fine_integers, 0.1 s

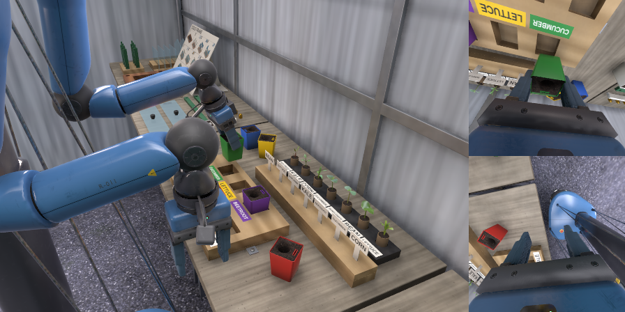R 259 -223 1002, 0 0 -100, -98 -17 0, 67. L 415 237 979, 33 8 -94, -22 98 0, 55. Base. Camera 218 -656 1457, 20 84 -50, 97 -23 -1
25922,-22255,100204,24059,-20193,59,6661,41505,23702,97895,-3093,27758,555,5546,0,0,0

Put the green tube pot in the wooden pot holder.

25967,-22210,100230,24057,-20191,60,6661,39934,22606,95766,-2442,27814,458,5290,-15,-2,-1
